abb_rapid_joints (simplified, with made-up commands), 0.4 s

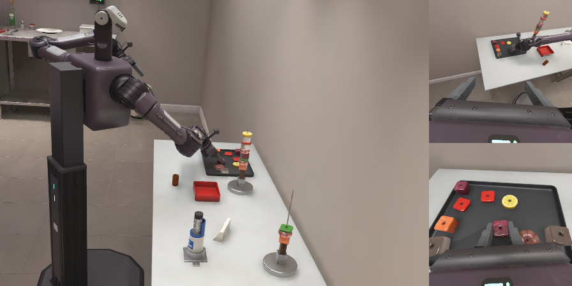R joints 43 27 -69 80 -11 -67 -86, 642 -138 27, 67 -24 -70, -34 -94 0, 32. L joints 73 115 -54 130 -50 38 -99, 397 310 374, 47 -57 -67, -78 -63 0, 110. Torso joints 756. Base. Camera -775 -1714 950, 61 70 -37, 78 -62 10
T_ROB_R: MoveAbsJ [43.5,27.3,-69.4,80.0,-10.7,-67.0,-86.2], v10, fine, tool0;
T_ROB_R: g_MoveTo 32.1;
T_ROB_L: MoveAbsJ [72.6,115.1,-53.7,130.3,-50.3,38.1,-99.4], v10, fine, tool0;
T_ROB_L: g_MoveTo 110.0;
Set_torso [756.0];
Set_base [0.0,0.0,0.0];

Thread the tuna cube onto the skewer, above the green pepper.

T_ROB_R: MoveAbsJ [41.7,28.8,-63.1,85.6,-15.7,-71.0,-86.3], v80, fine, tool0;
T_ROB_R: g_MoveTo 30.5;
T_ROB_L: MoveAbsJ [72.7,115.2,-53.7,130.4,-50.3,38.1,-99.4], v10, fine, tool0;
